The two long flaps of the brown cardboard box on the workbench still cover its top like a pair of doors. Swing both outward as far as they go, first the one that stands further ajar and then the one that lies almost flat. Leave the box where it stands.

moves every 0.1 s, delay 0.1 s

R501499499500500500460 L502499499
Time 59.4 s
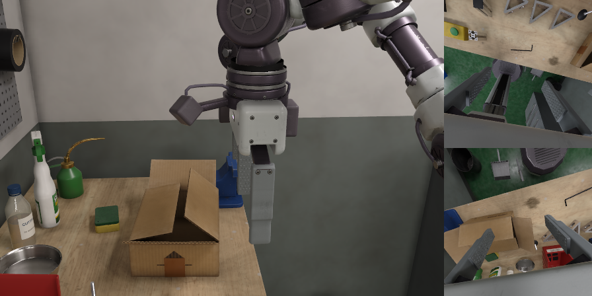C521 R509592447500600500509500400104e568506463 L510568362500600500491500600104e566487317

R496500504501495500460
R488500512501488501460
R480503519501483501460
R474505523501481501460
R472509525502480501460
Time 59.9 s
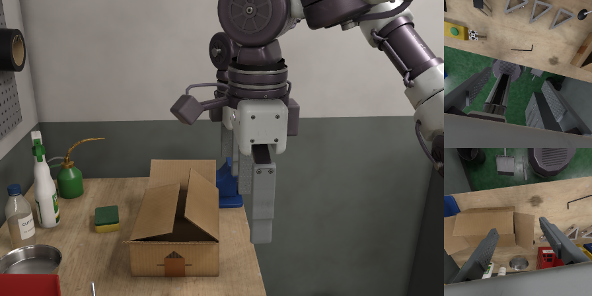C521 R505592452499600501522501403082e565506462 L510568362500600500491500600104e566487317

R472510525502480502460
R474513524502480502460
R475514524502480502460 L502499498
R475516524502480502460
R474517523502481502463
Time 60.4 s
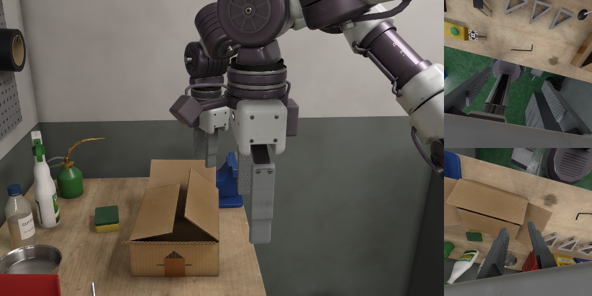C521 R489599466497600503557504418032e554510457 L510568362500600500491500600104e566487317

R476520522502481502500
R477522521502481502500
R479525519502480502500
R480527516502480502500
R485528513501480502500
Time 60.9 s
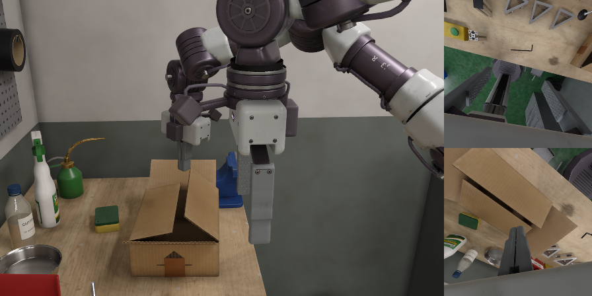C521 R476611476494600504581507442000e542518454 L509568362500600500491500600104e566487317

R490526508501481502500
R496518503501486502500
R499508500501492501500
hold
hold
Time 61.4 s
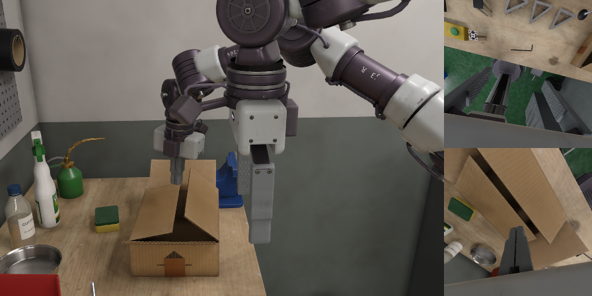C521 R472620480491600503592509463000e537526455 L510568362500600500491500600104e566487317

hold
hold
hold
R503499498
R503498498
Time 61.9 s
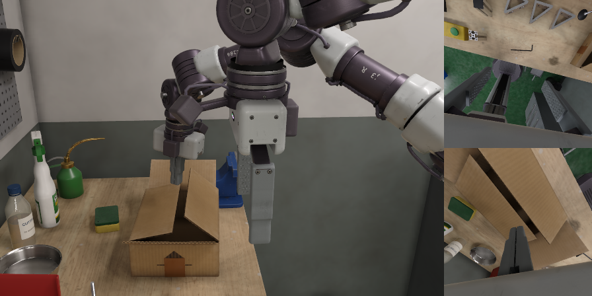C521 R472620480491600503592509463000e537526455 L510568362500600500491500600104e566487317

hold
hold
hold
hold
R500518500
R498536501
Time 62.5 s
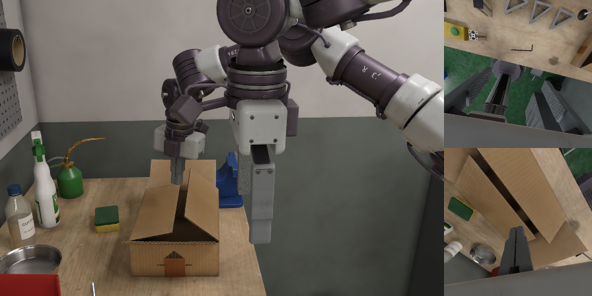C521 R472620480491600503592509463000e538526455 L510568362500600500491500600104e566487317

R498542501500501500500
R498533500
R501519499
R507505499
R514490498
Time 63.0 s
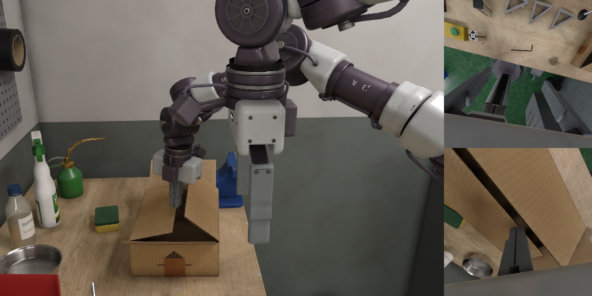C521 R471637480492600503592509462000e534536456 L509568362500600500491500600104e566487317

R521479498500500501500
R529473499496500504500
R537474499492499507500
R543479499490498509500
R545486498490498510500
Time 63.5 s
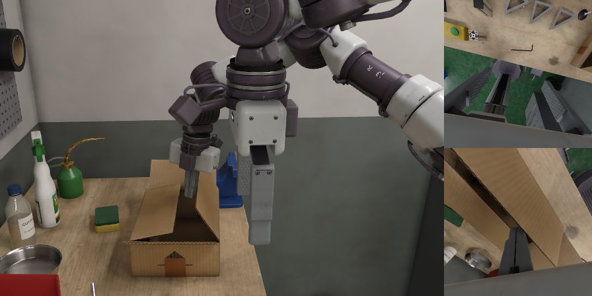C521 R482628480486599498592512462000e548527466 L509568361500600500491500600104e566487317

R545495498490498510500
R542502497490497509500e561517529
R539509496490497509500e554520522 L500500498
R534512496490497509500e547519516
R527514496491497508500
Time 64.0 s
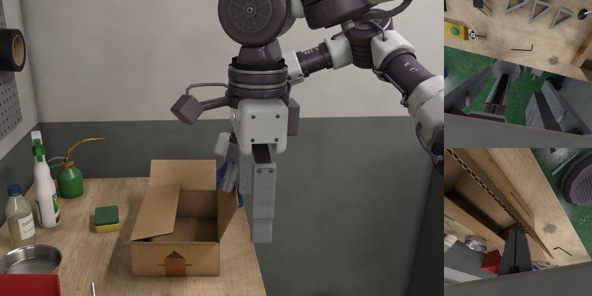C521 R503626480470593480591521463000e582532483 L510568362500600500491500600104e566487317

R520513497493497506500
R514512498496498504500
R510509499498499503500
L501500498
R503501499
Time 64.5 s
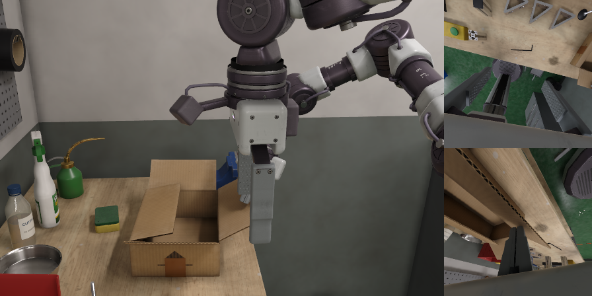C521 R512633479462587469590527464000e593537487 L510568362500600500491500600104e566487317

hold
hold
hold
R488491502502498502500
R474486506505496504500
R460490511508494506500 L501499499
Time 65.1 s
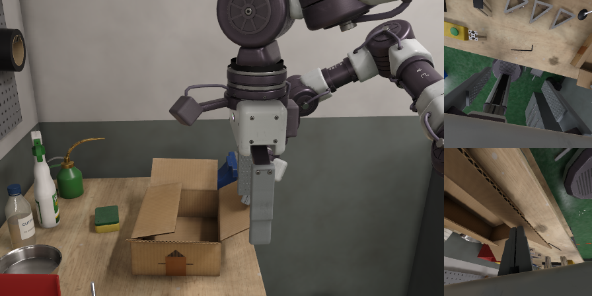C521 R511633479461587469590528465000e593537487 L510568362500600500491500600104e566487317

R454500513509493507500
R457507512508494506500
R465510511507495505500
R470511510506496505500
R472514507506495506500
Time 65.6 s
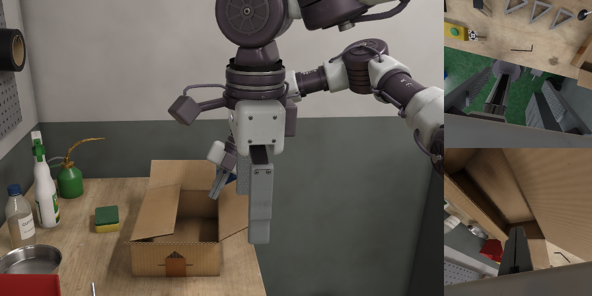C521 R490633485456586476589540479000e580547487 L509568362500600500491500600104e566487317

R475516503506495506500
R483512500
R493504499502499502500
hold
hold
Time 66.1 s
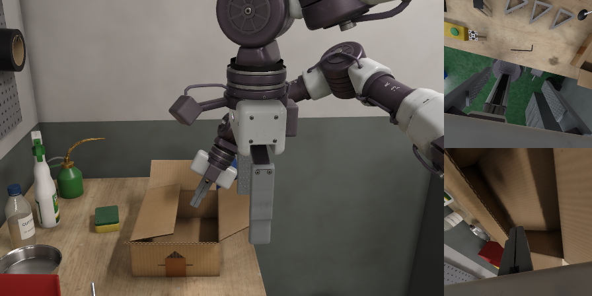C521 R479640487452585479588546488000e569548484 L509568362500600500491500600104e566487317

hold
hold
R501499499
R501498499
hold
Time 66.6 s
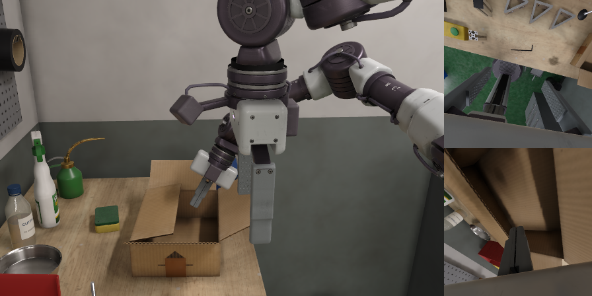C521 R479640487451585479587547488000e569548485 L510568362500600500491500600104e566487317

hold
hold
R502498498 L502500499
Re497500498 L501503499e498505503
R502497499e499502498 L501508498e498510503
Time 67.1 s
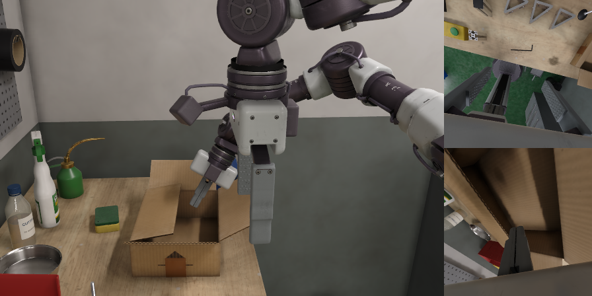C521 R479639487451585479587547488000e569548485 L510568362500600500491500600104e566487317

Re500506499 L501513498e498516503
Re502510499 L502516499e498519502
Re501511499 L502517499e498521503
Re501511498 L502518499e498521503
R501498498e501511498 L501518499e498521503
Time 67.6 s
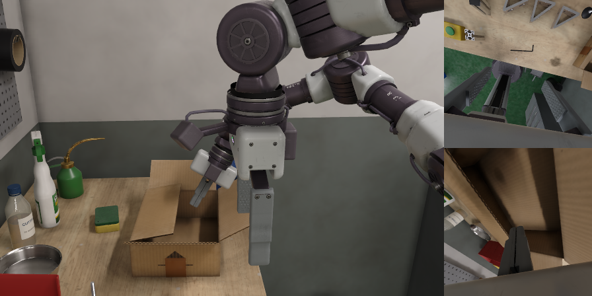C521 R479639487451585479587547488000e571551484 L510576362500600500491500600104e566494317

R502499498e500510498 L501517499e498520503
Re499508498 L501513498e498516503
R502499499e498506498 L502509498e499512503
L502504499
hold
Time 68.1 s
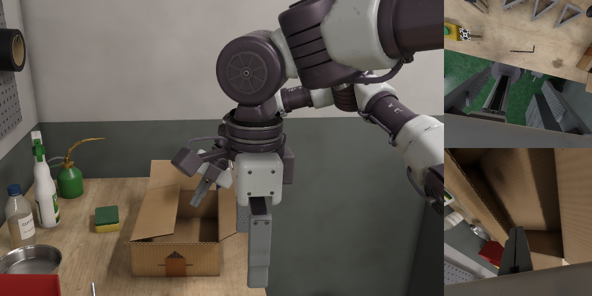C521 R479639487451585479587547488000e573555484 L510583362500600500491500600104e566502317

hold
hold
R494510498501500500500
R487521498501499500500
R483528498
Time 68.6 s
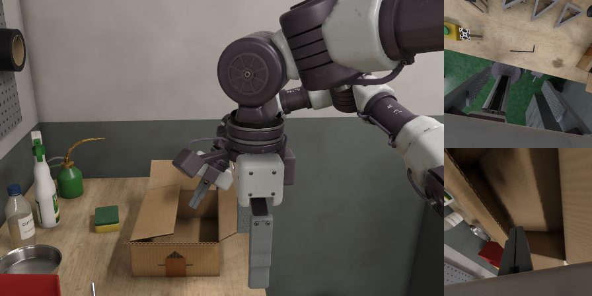C521 R478642487452585480587547488000e572556484 L510583362500600500491500600104e566502317

R483526499
R487516499
R491502499
R494484499
R493472498501501501500
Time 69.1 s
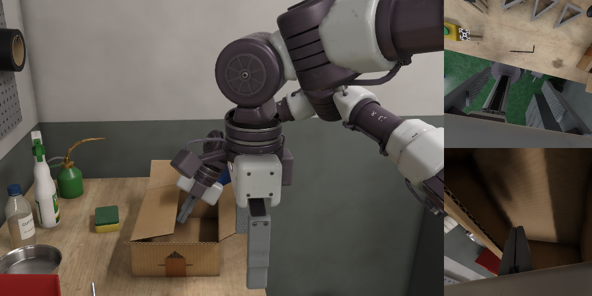C521 R470650487452585479588547489000e561560480 L509583362500600500491500600104e566502317

R486461499504502503500
R478457500507504506500
R470459500509506508500
R464465500510507509500
R461474500510507508500
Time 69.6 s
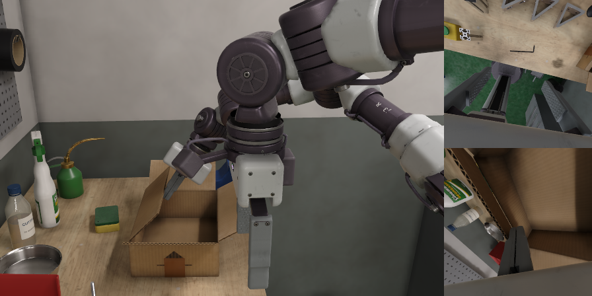C521 R460632487444582491583555488000e560552477 L510583362500600500491500600104e566502317

R460482500509507509500
R459492500509507509500
R460500502509508509500
R462508501509508509500
R465514501509508509500
